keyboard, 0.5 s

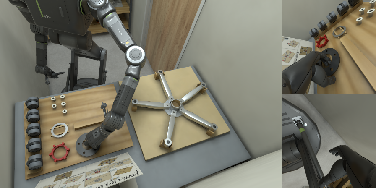R -568 1288 980, 65 54 54, -68 72 10, 96, tips 15 -12 123, 21 106 124, 4 106 125, -12 107 122, -28 104 102. L -131 931 300, 4 100 2, 91 -4 42, 43, tips 15 -18 125, 24 -75 125, 6 -76 125, -10 -40 66, -21 -39 60. Base. Camera 1776, 9 84 54, 99 -11 0

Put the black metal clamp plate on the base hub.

L> s1 x12 thumb 0 -6 0 index 0 8 0 middle 0 7 0
